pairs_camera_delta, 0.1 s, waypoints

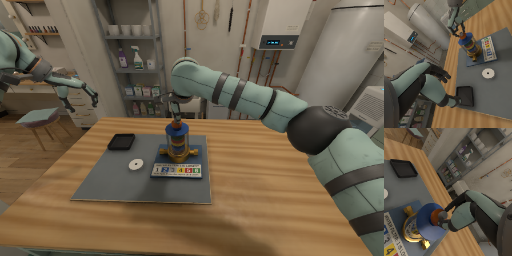R -56 -34 525, 0 81 59, -32 -56 77, 13, tips 12 21 104, 13 57 105, 5 36 63. L -356 -70 471, 0 81 59, -79 36 -49, 48, tips 13 -9 104, 18 -70 105, 3 -69 105. Base. Head 1 28. Camera 488, 0 -81 -59

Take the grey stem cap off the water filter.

R: position x=+0 y=+8 z=+5 rotation rx=-0.1 ry=+0.2 rz=+0.1 grip=-1 thumb thumb_x=+0 thumb_y=+0 thumb_z=+0 index index_x=-1 index_y=+0 index_z=+0 middle middle_x=+0 middle_y=+0 middle_z=+0 | L: position x=+0 y=+0 z=+0 rotation rx=+0.1 ry=-0.7 rz=-0.5 grip=-1 thumb thumb_x=+0 thumb_y=-1 thumb_z=+0 index index_x=+0 index_y=+0 index_z=+0 middle middle_x=+0 middle_y=+0 middle_z=+0 | base forward=+0 left=+0 turn_left=+0.0 | head pan=+0.5 tilt=+0.1
